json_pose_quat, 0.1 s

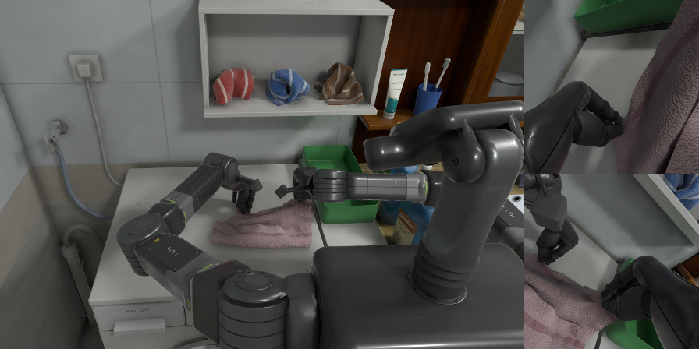R 529 77 121, 30 1 -95, 94 15 30, 0, tips 14 39 125, 23 51 126, 4 50 126, -13 47 122, -28 49 109. L 607 222 17, -3 2 -100, -82 57 4, 0, tips 16 -37 125, 24 -49 125, 5 -49 125, -12 -47 122, -27 -49 109. Base. Camera -301 249 786, 81 -7 -58, -6 -100 3
{"right": {"position": [0.529, 0.077, 0.121], "rotation": [0.114, 0.646, 0.748, 0.102], "gripper": 0.000, "thumb": [0.014, 0.039, 0.125], "index": [0.023, 0.051, 0.126], "middle": [0.004, 0.050, 0.126], "ring": [-0.013, 0.047, 0.122], "little": [-0.028, 0.049, 0.109]}, "left": {"position": [0.607, 0.222, 0.017], "rotation": [0.008, 0.463, -0.886, -0.017], "gripper": 0.000, "thumb": [0.016, -0.037, 0.125], "index": [0.024, -0.049, 0.125], "middle": [0.005, -0.049, 0.125], "ring": [-0.012, -0.047, 0.122], "little": [-0.027, -0.049, 0.109]}, "base": [0.000, 0.000, 0.000]}

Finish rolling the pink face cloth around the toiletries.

{"right": {"thumb": [0.018, 0.063, 0.114], "index": [0.020, 0.038, 0.121], "middle": [0.005, 0.043, 0.123], "little": [-0.028, 0.048, 0.109]}, "left": {"position": [0.607, 0.222, 0.014], "rotation": [0.009, 0.463, -0.886, -0.017], "thumb": [0.017, -0.064, 0.114], "index": [0.020, -0.036, 0.120], "middle": [0.005, -0.043, 0.122]}}
